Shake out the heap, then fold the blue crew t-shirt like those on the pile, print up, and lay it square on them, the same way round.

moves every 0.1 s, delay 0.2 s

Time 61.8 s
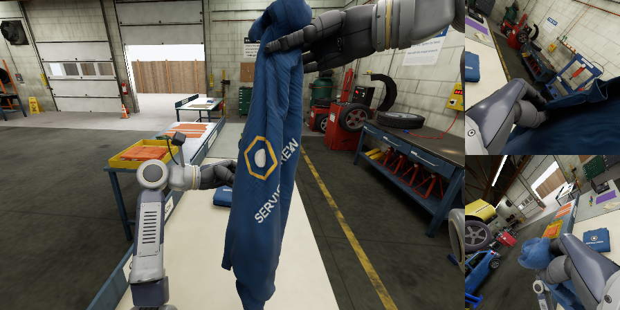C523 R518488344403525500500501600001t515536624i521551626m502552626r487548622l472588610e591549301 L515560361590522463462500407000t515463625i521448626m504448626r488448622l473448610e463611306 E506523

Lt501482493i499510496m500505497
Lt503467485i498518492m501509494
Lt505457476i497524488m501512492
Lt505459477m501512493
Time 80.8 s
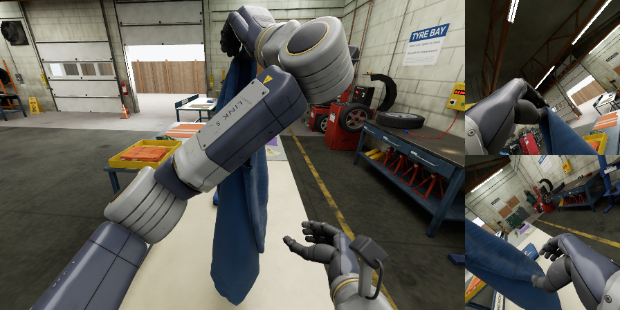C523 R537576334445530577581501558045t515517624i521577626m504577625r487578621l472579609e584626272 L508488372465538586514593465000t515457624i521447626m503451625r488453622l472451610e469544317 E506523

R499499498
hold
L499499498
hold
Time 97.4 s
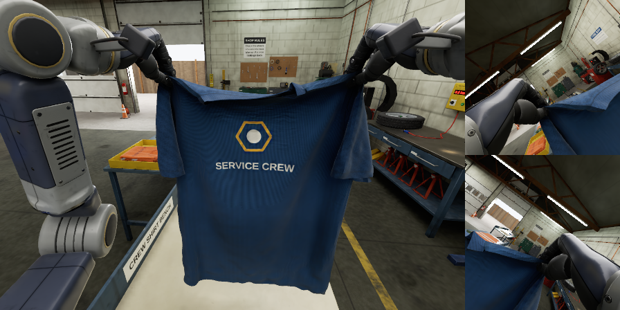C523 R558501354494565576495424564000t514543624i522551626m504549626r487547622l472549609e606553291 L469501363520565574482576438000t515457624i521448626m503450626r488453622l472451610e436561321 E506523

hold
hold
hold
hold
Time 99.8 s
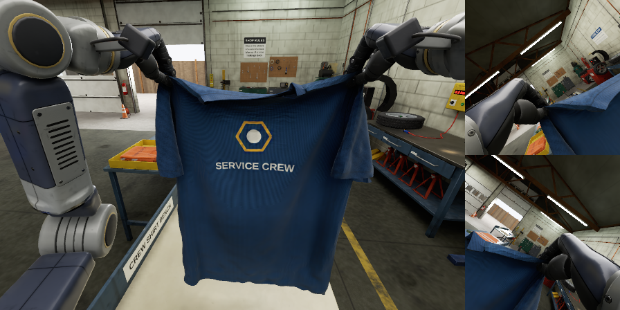C523 R558501354494565576495424564000t514543624i522551626m504549626r487547622l472549609e606553291 L469501363520565574482576438000t515457624i521448626m503450626r488453622l472451610e436561321 E506523

R509468554507500499500 L505468554507500499500
L501489520
R498513477500500500500 L498513477500500500500
R496535442498500500500 L497535442498500500500e488533501
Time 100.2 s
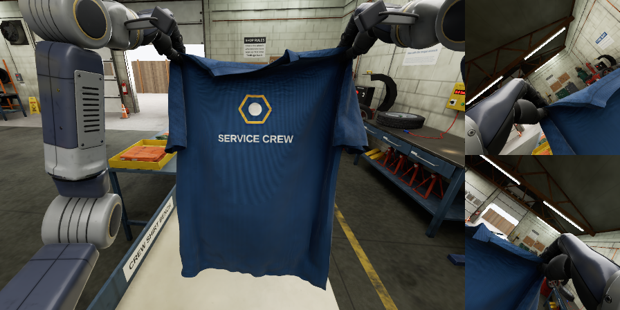C523 R561489374494559581495419558000t514543624i522550626m504549626r487547622l472549609e600547294 L471489383521559578483581444000t515457624i521448626m503450626r488453622l472451610e440555320 E506523

R497547429498500500500 L496547429498500500500
R497546436497500500500e523531483 L497546436497500501500
R498529464e514516488 L498529464
R500506497 L500506497
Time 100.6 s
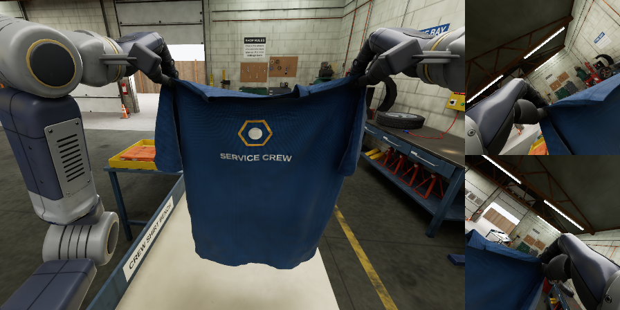C523 R560504352494560580495420559000t514543624i522550626m504549626r487547622l472549609e607557291 L470504361521559578483580443000t515457624i521448626m503450626r488453622l472451610e436566322 E506523

R503478532500499500500 L504478532500500500500
R506457556502500500500 L507457556502500500500
R509448565503500500500 L508448564503500500500
R508457551504500499500e478472512 L507457551503500499500
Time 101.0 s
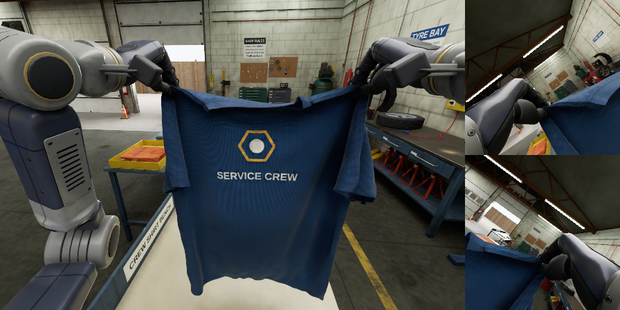C523 R561502357494560579495420560000t514543624i522550626m504549626r487547622l472549609e609559290 L472502365521560577483580442000t515457624i521448626m503450626r488453622l472451610e436568322 E506523

R504477523 L504477523503500499500
R500500490 L500501490
R496524458 L497524458
R496540438 L495540439e487538501
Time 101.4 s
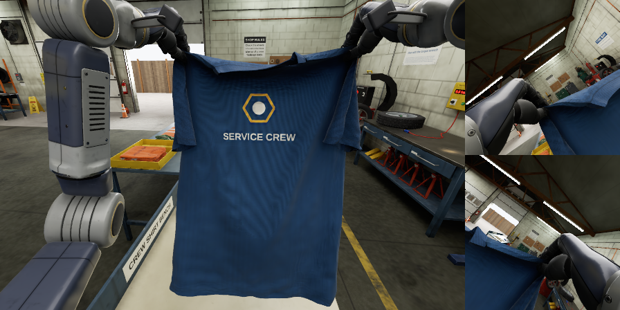C523 R564489373494558581494419558000t514543624i522550626m504549626r487547622l472549609e600548294 L474489382521558578483581444000t515457624i521448626m503450626r488453622l472451610e441554320 E506523

R496545433e526536481 L495545433e486537499
R495541437e522528480 L495541437
R495526450 L495526450
R496511465 L496511465
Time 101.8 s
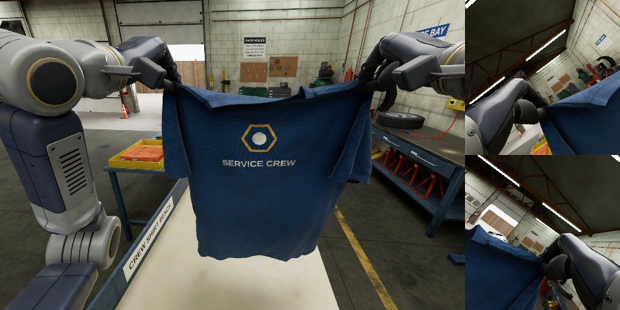C523 R562505349495557582494418556000t514543624i522550626m504549626r487547622l472549609e610560289 L472505357521557580484582446000t515457624i521448626m503450626r488453622l472451610e436568321 E506523

R498503483 L497503483
R498500495
hold
hold
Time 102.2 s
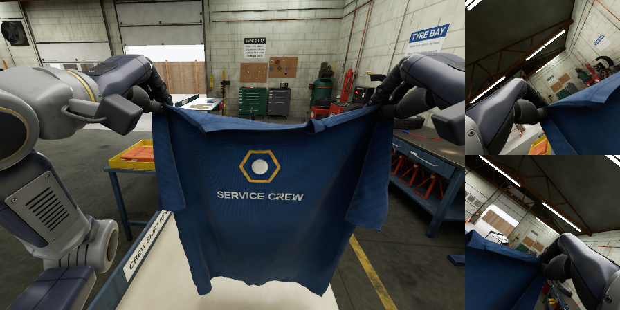C523 R561511337495557582494418557000t514543624i522550626m504549626r487547622l472549609e614564285 L471511346521557579483582445000t515457624i521448626m503450626r488453622l472451610e435570321 E506523

hold
R500499497 L499499497
hold
hold
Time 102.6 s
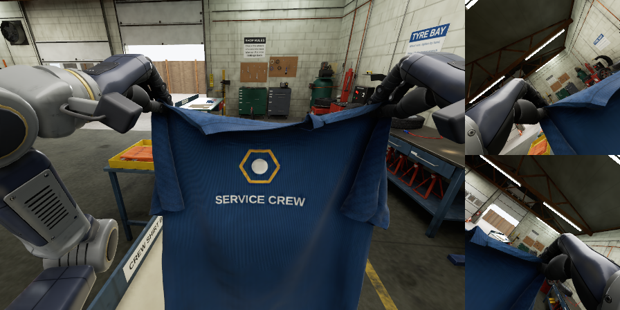C523 R561511337495558582494418557000t514543624i522550626m504549626r487547622l472549609e614564284 L471511345521558579483582445000t515457624i521448626m503450626r488453622l472451610e435570321 E506523

hold
hold
R500499498
hold
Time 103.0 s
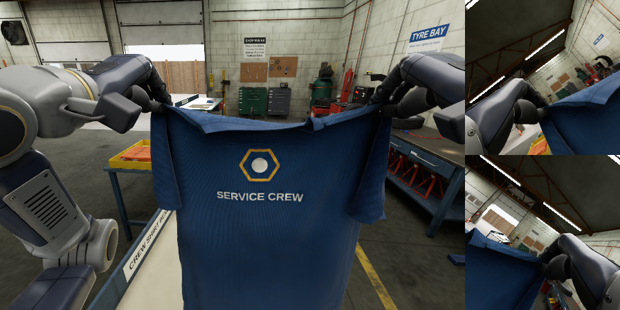C523 R561511337495558582494418557000t514543624i522550626m504549626r487547622l472549609e614564284 L471511345521558579483582445000t515457624i521448626m503450626r488453622l472451610e435570321 E506523

hold
hold
hold
hold
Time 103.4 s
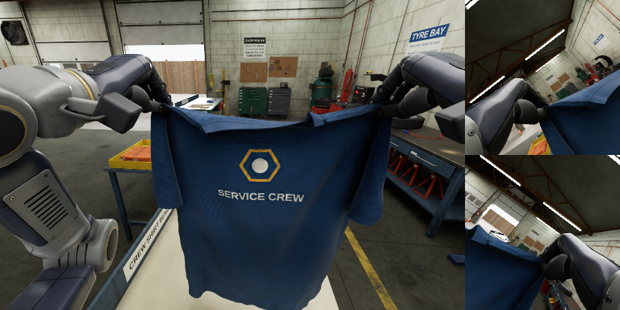C523 R561511337495558582494418557000t514543624i522550626m504549626r487547622l472549609e614564284 L471511345521558579483582445000t515457624i521448626m503450626r488453622l472451610e435570321 E506523

hold
hold
hold
hold
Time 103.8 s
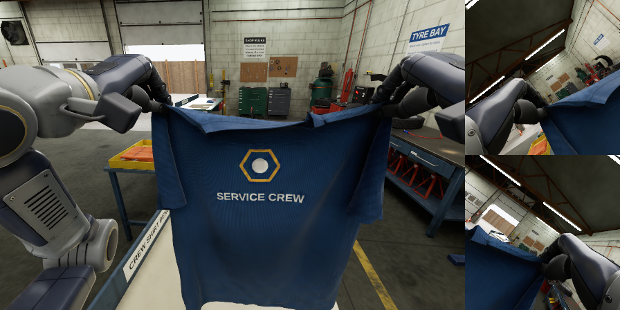C523 R561511337495558582494418557000t514543624i522550626m504549626r487547622l472549609e614564284 L471511345521558579483582445000t515457624i521448626m503450626r488453622l472451610e435570321 E506523

hold
hold
hold
hold
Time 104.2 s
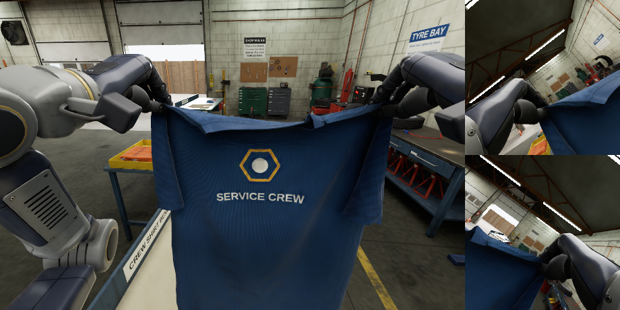C523 R561511337495558582494418557000t514543624i522550626m504549626r487547622l472549609e614564284 L471511345521558579483582445000t515457624i521448626m503450626r488453622l472451610e435570321 E506523

hold
hold
hold
hold
